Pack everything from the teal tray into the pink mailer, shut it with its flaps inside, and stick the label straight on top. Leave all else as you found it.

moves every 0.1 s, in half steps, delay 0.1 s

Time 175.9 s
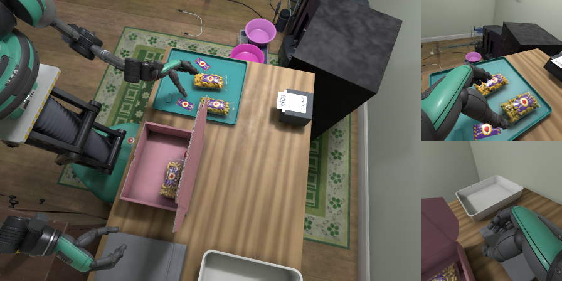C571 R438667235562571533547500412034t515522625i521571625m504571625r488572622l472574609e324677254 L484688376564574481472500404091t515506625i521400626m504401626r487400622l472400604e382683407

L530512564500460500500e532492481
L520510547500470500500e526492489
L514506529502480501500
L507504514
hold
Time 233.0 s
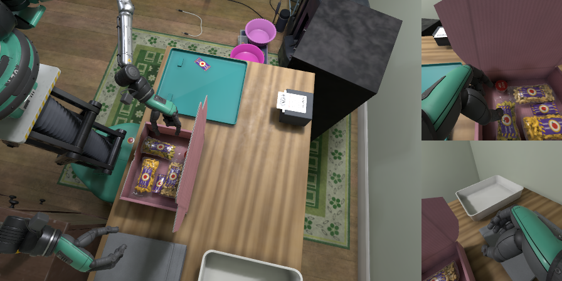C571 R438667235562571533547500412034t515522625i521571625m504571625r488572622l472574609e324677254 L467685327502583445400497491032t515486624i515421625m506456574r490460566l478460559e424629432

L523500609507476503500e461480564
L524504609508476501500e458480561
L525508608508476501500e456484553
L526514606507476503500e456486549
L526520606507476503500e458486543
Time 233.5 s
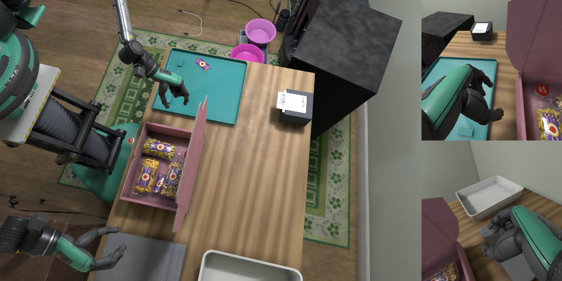C571 R438667235562571533547500412034t515522625i521571625m504571625r488572622l472574609e324677254 L472686352511586451404496473032t515486624i515421625m506456574r490460566l478460559e413625447

L526524606506476502500
L527526604506476500500
L528524605508476501500
L528524606507476503500
L526524606507476503500
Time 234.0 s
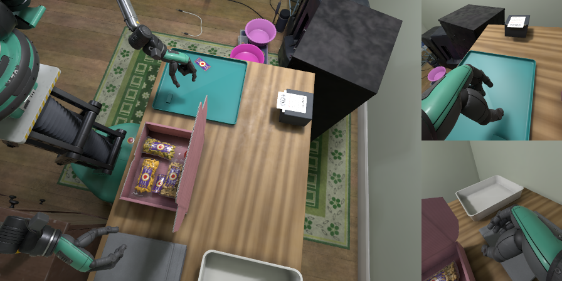C571 R438667235562571533547500412034t515522625i521571625m504571625r488572622l472574609e324677254 L481692383519589460413497451032t515486624i515421625m506456574r490460566l478460559e403623456

L527524604508476501500
L527524604508476501500
L528524605508476501500
L526524601506478502500
L523522587506480502500e491488507
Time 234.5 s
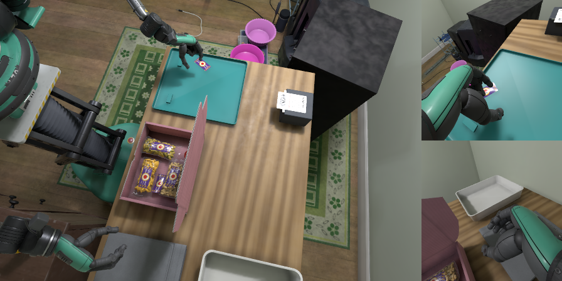C571 R438667235562571533547500412034t515522625i521571625m504571625r488572622l472574609e324677254 L487697407525592469423499436032t515486624i515421625m506456574r490460566l478460559e397622460

L520516573506484502500
L514510549504488500500
L507510531
L504504512502496501500
hold
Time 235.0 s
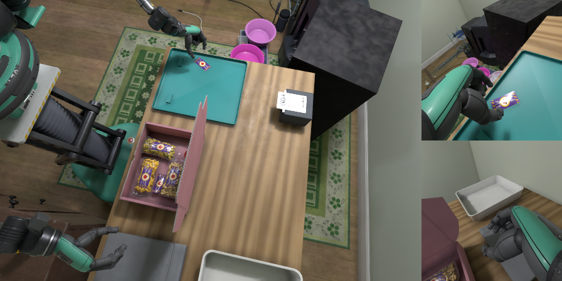C571 R438667235562571533547500412034t515522625i521571625m504571625r488572622l472574609e324677254 L490700419526593474430500429032t515486624i515421625m506456574r490460566l478460559e397621460

hold
hold
L503512497
L509522493
L513538488501500498500
L516548487
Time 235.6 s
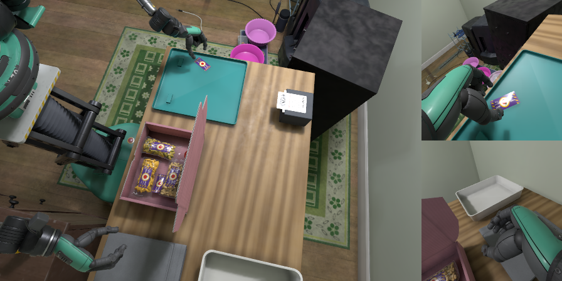C571 R438667235562571533547500412034t515522625i521571625m504571625r488572622l472574609e324677254 L491702418526593474430500429032t515486624i515421625m506456574r490460566l478460559e400623458

L513550488
L509544493
L503532497
L501522498
L500510500
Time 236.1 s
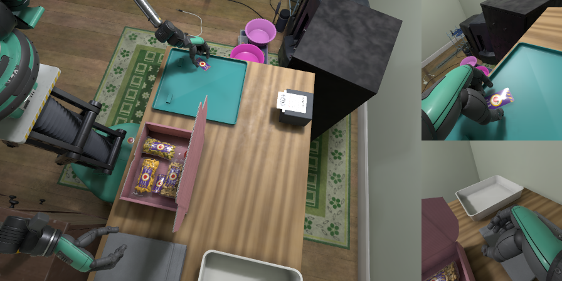C571 R438667235562571533547500412034t515522625i521571625m504571625r488572622l472574609e324677254 L494712416527593474430501429032t515486624i515421625m506456574r490460566l478460559e404627455

hold
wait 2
L500506500
L500510500
L500512500
L500512500
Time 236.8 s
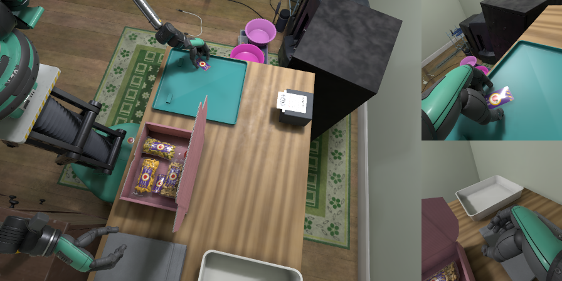C571 R438667235562571533547500412034t515522625i521571625m504571625r488572622l472574609e324677254 L494714416527593474430501429033t515486624i515421625m506456574r490460566l478460559e404628454

L500502500
hold
hold
hold
hold
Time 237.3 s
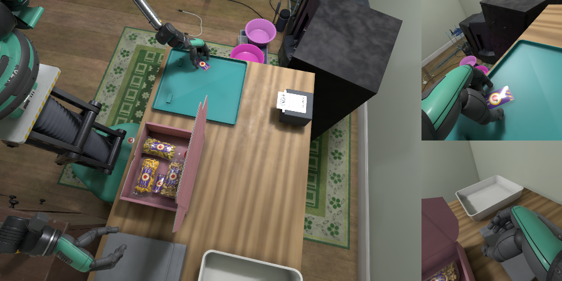C571 R438667235562571533547500412034t515522625i521571625m504571625r488572622l472574609e324677254 L494714416527593474430501429033t515486624i515421625m506456574r490460566l478460559e404628454

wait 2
L500504500t500496500i500502500
Lt500494500i500505500
hold
Lt500495500i500504500
Lt499496500i500504500
Lt499496500i500504500
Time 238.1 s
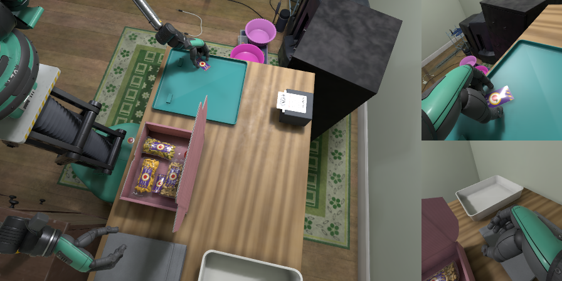C571 R438667235562571533547500412034t515522625i521571625m504571625r488572622l472574609e324677254 L494714415527593474430500429024t516481624i515427625m506456574r490460566l478460559e404628454

Lt499496500i500504500
Lt499496500i500504500
Lt499495500i500504500
Lt499495500i500504500
Lt499495500i500504500
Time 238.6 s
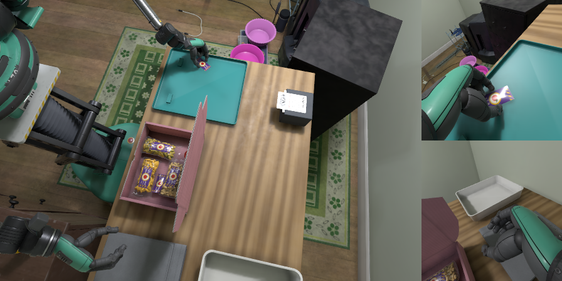C571 R438667235562571533547500412034t515522625i521571625m504571625r488572622l472574609e324677254 L494714415527593474430500429018t516477625i516432625m506456574r490460566l478460559e404628454

Lt499495500i500504500
Lt499494499i500504500
Lt499494499i500504500
Lt499495500i500505500
Lt499496500i500505500
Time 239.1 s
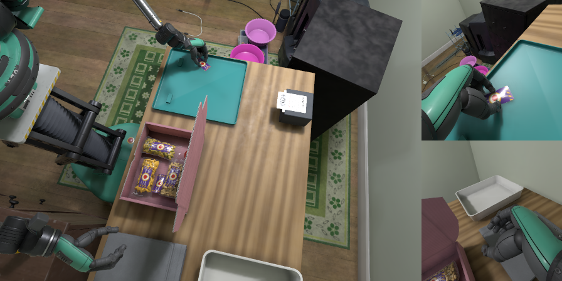C571 R438667235562571533547500412034t515522625i521571625m504571625r488572622l472574609e324677254 L494714416527593474430500429008t516470624i516437625m506456574r490460566l478460559e404628454

Lt499496500i500505500
Lt499494500i500505500
Li501506500
Lt499493500i501506500
Lt499493499i501507499
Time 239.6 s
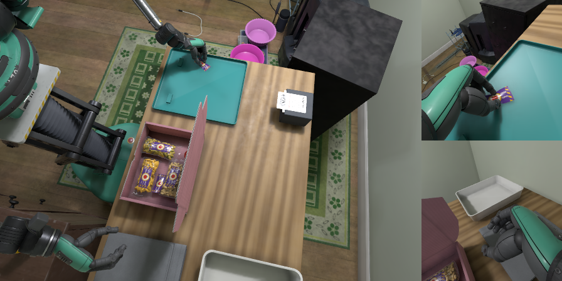C571 R438667235562571533547500412034t515522625i521571625m504571625r488572622l472574609e324677254 L494714415527593474430500429001t516466625i516444626m506456574r490460566l478460559e404628454

Lt499492499i501508498
Lt499491499
Lt499493499i500503499
Lt500491497i501507498m500500499
Lt501490496i502509497m500500497r500500497l501500498
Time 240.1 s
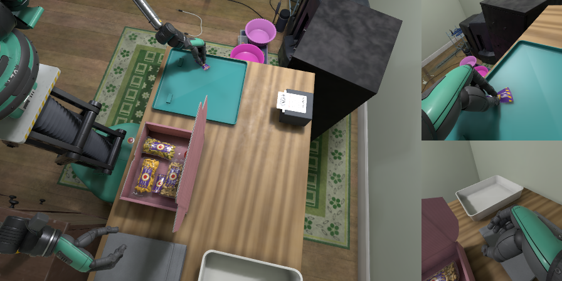C571 R438667235562571533547500412034t515522625i521571625m504571625r488572622l472574609e324677254 L494714415527593474430501429000t515462626i516447626m506456574r490460566l478460559e404628454

hold
Lm500500497r500500497l501500497
Lm500500497r500500497
Lm500500497l500500498
Lm500500497r500499498l500500498
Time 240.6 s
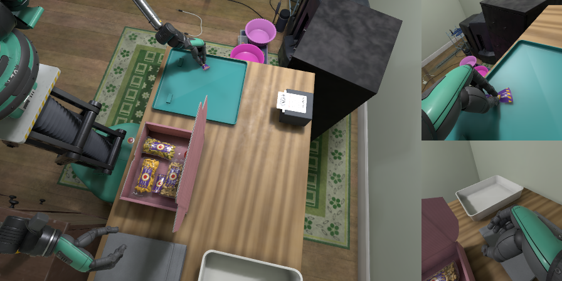C571 R438667235562571533547500412034t515522625i521571625m504571625r488572622l472574609e324677254 L494714415527593474430501429000t515461625i517447626m506456569r490460561l479460555e404628454

Lm500500497l500499498
Lr500499499
Lr500499499
hold
hold
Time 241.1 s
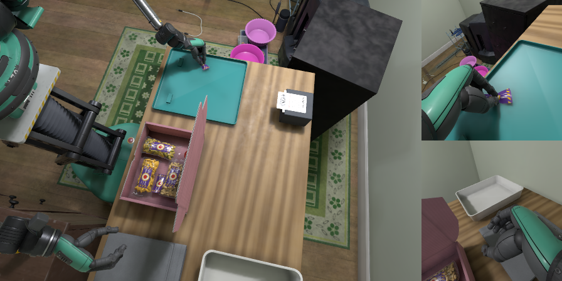C571 R438667235562571533547500412034t515522625i521571625m504571625r488572622l472574609e324677254 L494714415527593474430501429000t514461625i517448626m506456566r490459559l479459554e404628454

hold
hold
hold
hold
hold
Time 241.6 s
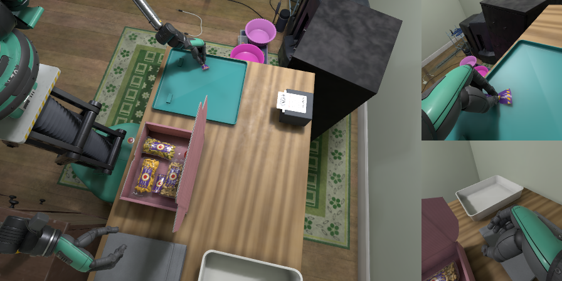C571 R438667235562571533547500412034t515522625i521571625m504571625r488572622l472574609e324677254 L494714416527593474430501429000t515459624i518449625m506456566r490459559l479459554e404628454

hold
hold
hold
hold
hold
hold
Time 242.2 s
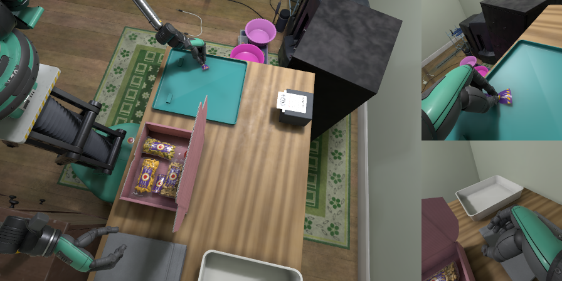C571 R438667235562571533547500412034t515522625i521571625m504571625r488572622l472574609e324677254 L494714416527593474430501429000t515459624i518449625m506456566r490459559l479459554e404628454

hold
hold
hold
hold
hold
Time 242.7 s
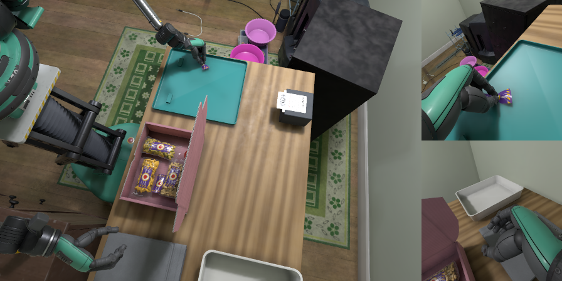C571 R438667235562571533547500412034t515522625i521571625m504571625r488572622l472574609e324677254 L494714416527593474430501429000t515459624i518449625m506456566r490459559l479459554e404628454

hold
L500500500
L500496500
L500486500
L500474500t500495499i500505498
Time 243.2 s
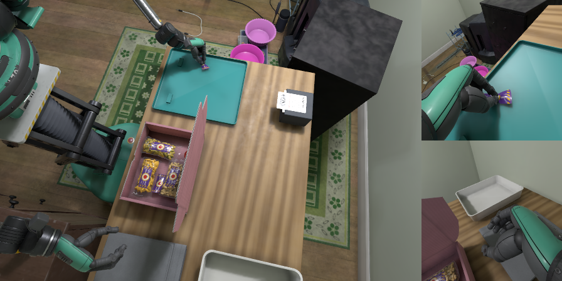C571 R438667235562571533547500412034t515522625i521571625m504571625r488572622l472574609e324677254 L494712416527593474430501429000t514459624i517449626m506456566r490459559l479459554e404627455

L500454500m500500501l500500501
L500436500r500500501
L501420498m500500501
L501416498m500500501
L502432501t502494498i501506498
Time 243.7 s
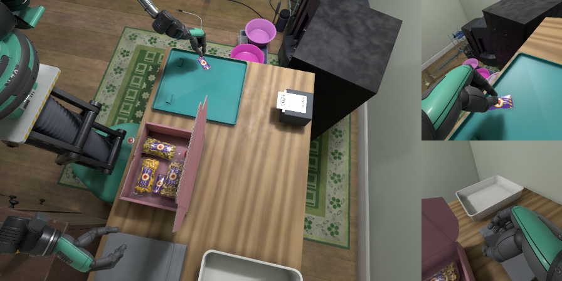C571 R438667235562571533547500412034t515522625i521571625m504571625r488572622l472574609e324677254 L494696415527593474430501429000t514459625i517448625m506456567r490459560l478459554e399622458

L502454501i501507498
L500478500t502495498i501506498r499500499
Li501506498r499500500
Lt501496499i501504499
Lt501497499i500499500m500500502r500500502l501501502
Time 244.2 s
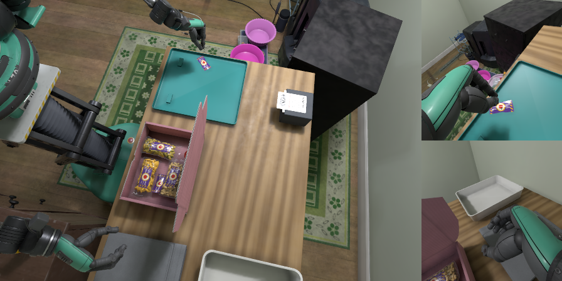C571 R438667235562571533547500412034t515522625i521571625m504571625r488572622l472574609e324677254 L494689416527593474430500429000t514461625i517450625m506456568r490459561l478460555e398620460

Lt501496499m500500504r500501504l501501503
Lt501495499i500501500
Lt501496499i500499500m500500503l500501502
Lt501495499i500501500r500500501
Lt501494498i501505498m500500499r500500499l500500499
L500504500t501498499i501502499m500500499r500500499
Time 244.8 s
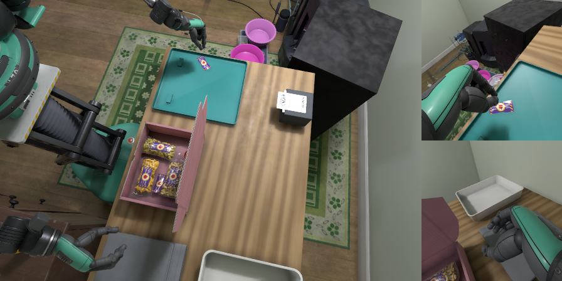C571 R438667235562571533547500412034t515522625i521571625m504571625r488572622l472574609e324677254 L494689416527593474430500429000t514459624i517448626m506456572r490460564l478461557e398620460

L500508500498502499500t501510500i499490501m500500501r500500501l501500500
L501514503496504498500t501523500i498476501m500500502r500500502l500500502
L500520506497508497500t500526500i498474500m500500502r500500502l500500502
L500526506495510496500i499482499r500500502
L498530506495510496500m500500501r500500501
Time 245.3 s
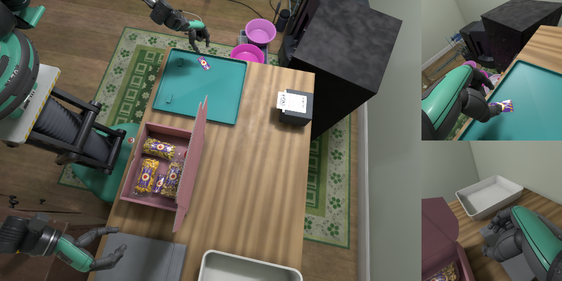C571 R438667235562571533547500412034t515522625i521571625m504571625r488572622l472574609e324677254 L494693416527592471426500432030t515484624i515422626m506456574r490460566l478461559e397621460

L500530506495510496500
L500528506495510496500
L500528506494510498500
L500528506494510498500t501499500i500501499
L499530508495510496500
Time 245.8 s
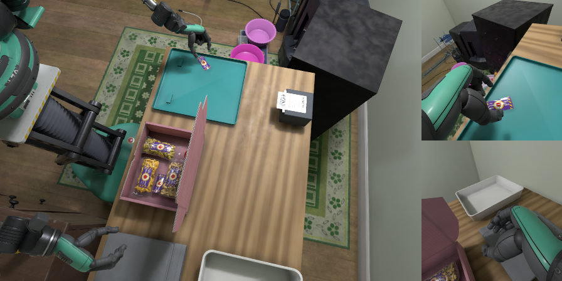C571 R438667235562571533547500412034t515522625i521571625m504571625r488572622l472574609e324677254 L494700418527589463420499440033t515486624i515421625m506456574r490460566l478461559e396622461

L498530506495510496500i500501500
L498532506495510496500
L498532504495510496500
L500534506495508496500
L500538504496506498500
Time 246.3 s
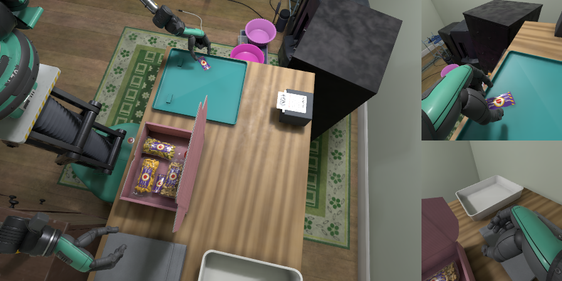C571 R438667235562571533547500412034t515522625i521571625m504571625r488572622l472574609e324677254 L494707419527587458416500446032t515486624i515421625m506456574r490460566l478461559e395624460

L499538502
L500530500
L500520500
hold
hold
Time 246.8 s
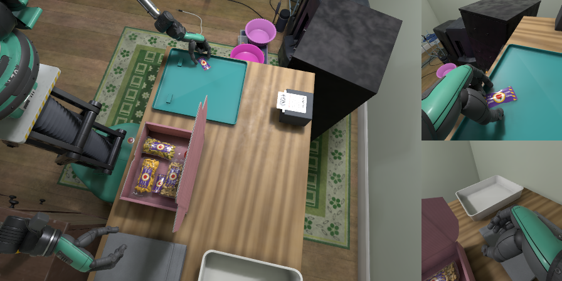C571 R438667235562571533547500412034t515522625i521571625m504571625r488572622l472574609e324677254 L494713419526586457415500447032t515486624i515421625m506456574r490460566l478461559e397626459

hold
L500504500e503496499
L500508500e505494498
L500512500
L499514502
L500502500i500499500
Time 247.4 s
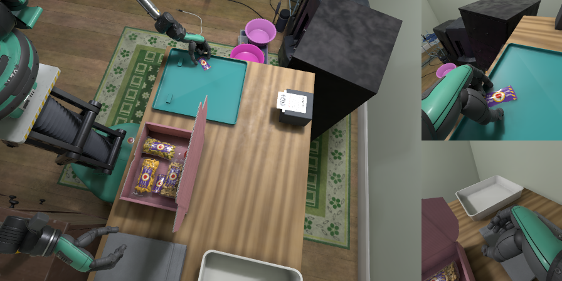C571 R438667235562571533547500412034t515522625i521571625m504571625r488572622l472574609e323677254 L494714419527586457415500447032t515486624i516422625m506456574r490460566l478461559e398626458

hold
Li499499500
hold
hold
hold
L499504502
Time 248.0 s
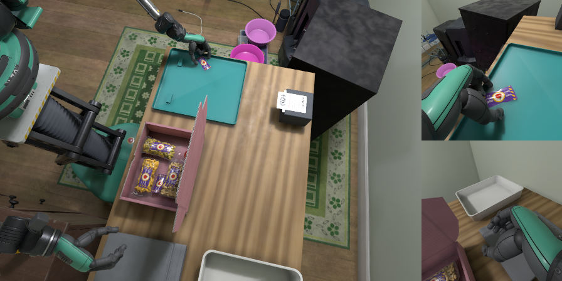C571 R438667235562571533547500412034t515522625i521571625m504571625r488572622l472574609e323677254 L494714419526586457415500447032t515486624i515421625m506456574r490460566l478461559e398626459

Lt499497500i500503500
Lt499495500i500505500
Lt500495500i500505500
L498504499t500496500i500505500
Lt500496500i500505500
Li500505500
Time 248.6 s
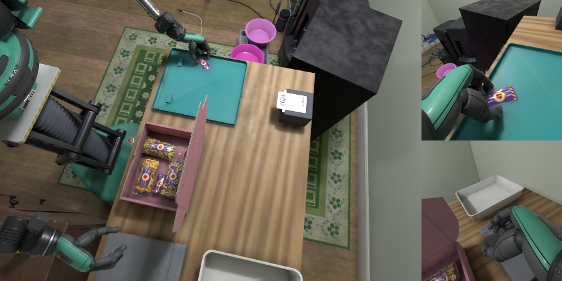C571 R438667235562571533547500412034t515522625i521571625m504571625r488572622l472574609e323677254 L494714419527586457415500447024t515480624i515426626m506456574r490460566l478461559e398626459

Lt500497500i500506500
Lt500497500i500506500
Lt500496500i500506500
Lt500496500i500506500
Lt500496500i500506499
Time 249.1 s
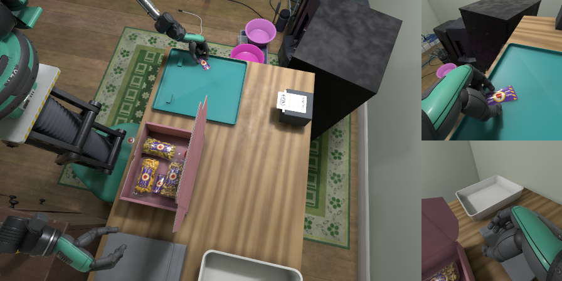C571 R438667235562571533547500412034t515522625i521571625m504571625r488572622l472574609e323677254 L494714419527586457415500447015t515475624i516433626m506456574r490460566l478461559e398626459

Lt500496500i500507499
Lt500496500i500506500
Lt499496500
Lt499496500i500505500
Lt500496500i501506500
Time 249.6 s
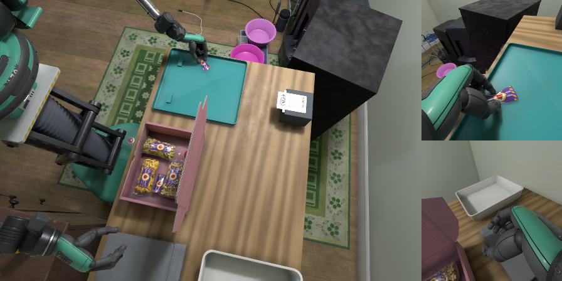C571 R438667235562571533547500412034t515522625i521571625m504571625r488572622l472574609e323677254 L494714419526586457415500447007t515470624i516441626m506456574r490460566l478461559e398626459

Lt500495500i501506500
Lt500495500i501506500
Lt499495500i501507499
Lt499494499i501507498
Lt499493499i501506498
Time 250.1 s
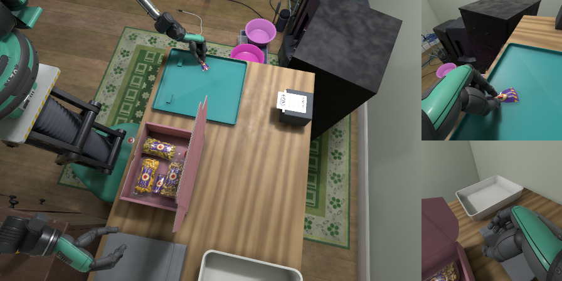C571 R438667235562571533547500412034t515522625i521571625m504571625r488572622l472574609e323677254 L494714419526586457415500447000t516465625i517449626m506456574r490460566l478461559e398626459

hold
Lt499497499i500501499
Lt500493498i501507498m500500499r500500499l501500499
Lt499492498i501508498m500500497r500500497l501500497
hold
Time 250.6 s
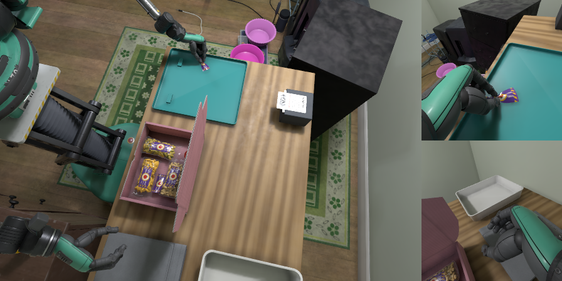C571 R438667235562571533547500412034t515522625i521571625m504571625r488572622l472574609e323677254 L494714419526586457415500447000t516464625i517447626m506456573r490460565l479461558e398626459

Lm500500497r500500497
Li501509497m500500497r500500497l500500498
Lm500500497
Lm500500497r500499498l500499498
Lm500500497
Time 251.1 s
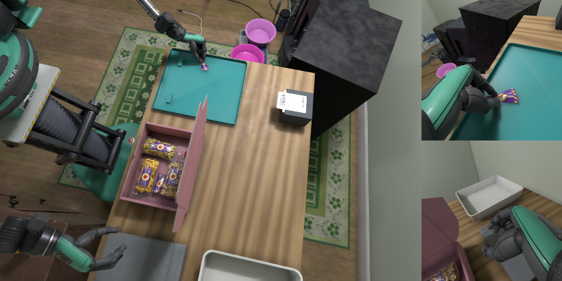C571 R438667235562571533547500412034t515522625i521571625m504571625r488572622l472574609e323677254 L494714419526586457415500447000t516464625i516447626m506456568r490460560l479460554e398626459

Lr500499499
Lr500499499
hold
L502498501
L502490501
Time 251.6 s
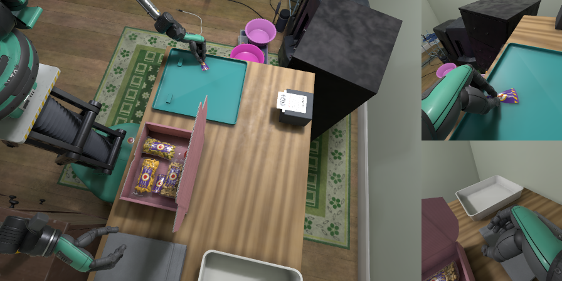C571 R438667235562571533547500412034t515522625i521571625m504571625r488572622l472574609e323677254 L494714419526586457415499447000t516464625i516447626m506456566r490459559l479460554e398626459

L501480498i501508498
L501464498t499493498m500500501
L501446498
L502428501r500500501l500500501
L500418500m500500501
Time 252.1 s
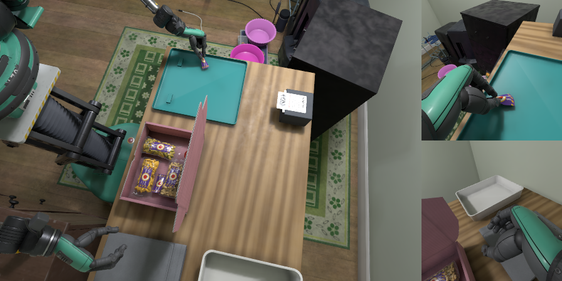C571 R438667235562571533547500412034t515522625i521571625m504571625r488572622l472574609e323677254 L494703419526586457415500447000t516464625i516448626m506456567r490459560l478460554e394622461

L500422500
L500440500
L500466500
hold
L500500500
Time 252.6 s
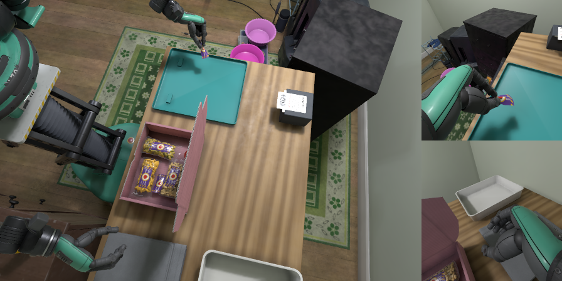C571 R438667235562571533547500412034t515522625i521571625m504571625r488572622l472574609e323677254 L494689419526587457415500447000t516464625i516448626m506456568r490459560l478460555e390618464

hold
hold
hold
hold
hold
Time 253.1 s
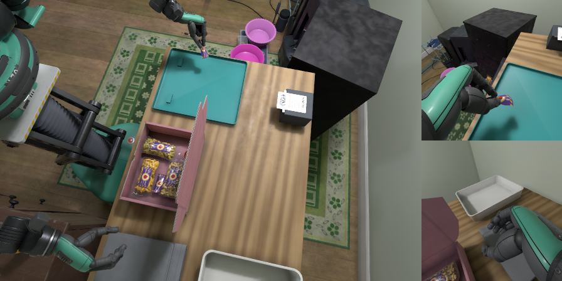C571 R438667235562571533547500412034t515522625i521571625m504571625r488572622l472574609e323677254 L494689419526586457415499447000t516464625i516448626m506456568r490459560l478460555e390618464

L497502490500502500500
L493500475498504499500
L487500453498508499500
L481498436498512499500
L477498415498516499500
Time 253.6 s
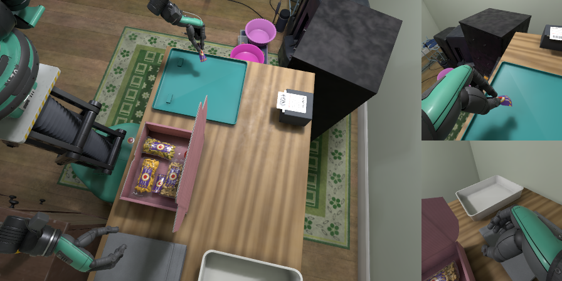C571 R438667235562571533547500412034t515522625i521571625m504571625r488572622l472574609e323677254 L491689409524586455412499453000t516464625i516448626m506456568r490459560l478460555e391618463

L471496402496518498500
L470496395496518498500
L467496396496518498500
L468496394496518500500e533506483
L470496395496520500500e536506480
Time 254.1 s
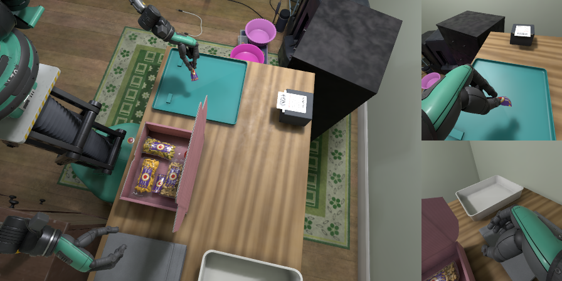C571 R438667235562571533547500412034t515522625i521571625m504571625r488572622l472574609e323677254 L483687382517584449406499467000t517465625i516448626m506456568r490459560l478460555e397621460

L472496395496520498500e540508475
L470498395496520500500
L470496395496518498500
L467498396496518498500
L470498395496518498500
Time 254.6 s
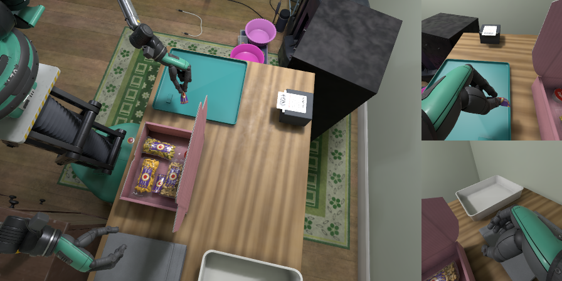C571 R438667235562571533547500412034t515522625i521571625m504571625r488572622l472574609e323677254 L474686355509583444401499483000t517465626i517448626m506456568r490459560l478460555e407625453

L470500395496520500500e549514453
L472500394496520500500e552512448
L474502394496518498500e549516442
L476504395496518498500e547520437
L477504393496518498500e545518432
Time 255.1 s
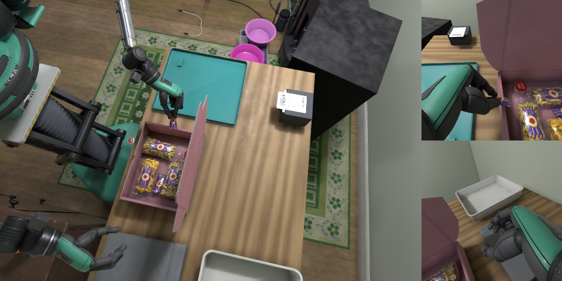C571 R438667235562571533547500412034t515522625i521571625m504571625r488572622l472574609e323677254 L468686330500581441400499498000t517465626i517448626m506456568r490459560l478460555e420629439

L476508395496520498500e542516429
L474508394496520498500
L476514400496518498500
L478520405496516500500
L482538421496514498500e516524435
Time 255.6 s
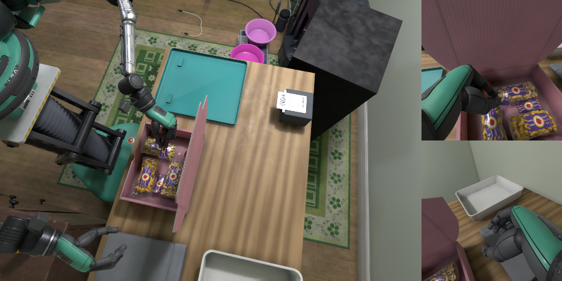C571 R438667235562571533547500412034t515522625i521571625m504571625r488572622l472574609e324677254 L462689304491579440401500515000t518465626i517449626m506456568r490459560l478460555e428635420

L487552441498512499500t498490497i501507498
L491564464498508499500i501508498m500500499r500500499l501500499
L494566482
L496554494500502500500
L498538499t498491497i501506498
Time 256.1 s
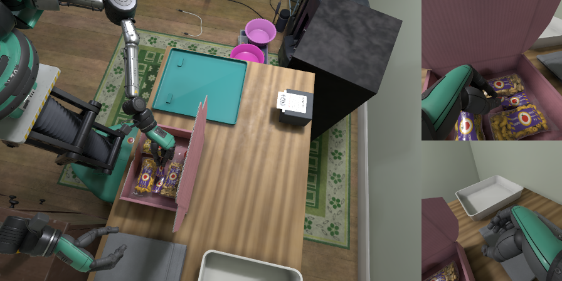C571 R438667235562571533547500412034t515522625i521571625m504571625r488572622l472574609e323677254 L459703295487579440402500521000t518465626i517449626m506456567r490459560l479460554e428643411

L500522500t497495498i500501500m500500502r500500501l500500501
Lt497504499i499490501m500500505r499500503l501501503
L502504501t497510499i498480501m500500506r500500504l501502503
Lt499512500i498478501m500500505l500502503
Lt500508500i499487499r500500502l500500502
